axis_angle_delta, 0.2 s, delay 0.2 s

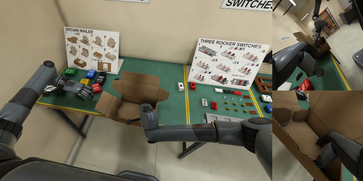R 459 30 839, 1 -3 -100, 98 19 0, 66, tips 17 5 124, 27 88 125, 6 88 125, -16 88 121. L 478 369 911, 0 -42 -91, 0 91 -42, 50, tips 17 -12 124, 26 -79 125, 6 -78 125, -15 -78 121. Base. Head 10 52. Camera 122 13 1513, 61 11 -79, 17 -98 0

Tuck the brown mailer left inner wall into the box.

right position: -0.5 -0.5 -1.3; rotation: -0.48 0.88 -0.05 2.6; gripper: 5.2; thumb: 0.2 -0.2 -0.1; index: -0.1 -1.1 0.0; middle: 0.0 0.0 0.1; ring: 0.0 0.0 0.0
left position: 0.9 -0.3 -1.3; rotation: -0.92 -0.07 -0.38 2.6; gripper: 4.1; thumb: 0.0 -0.5 0.0; index: 0.0 0.3 0.0; middle: 0.0 0.1 0.0; ring: 0.0 0.0 0.0
base: 0.0 0.0 0.0
